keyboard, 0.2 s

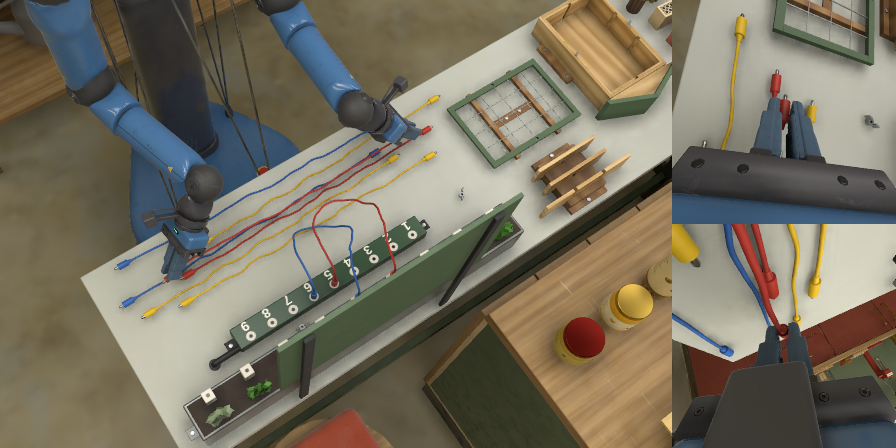R -258 1565 514, -34 74 -57, 59 -30 -75, 12. L 261 1563 861, 64 74 21, 52 -22 -82, 12. Base. Camera 1620, 5 93 37, 100 -6 0

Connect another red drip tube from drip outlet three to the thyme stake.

R> a6 r17 w23 k2 q2 l7 x12 L> a15 r17 w16 k5 j1 x12
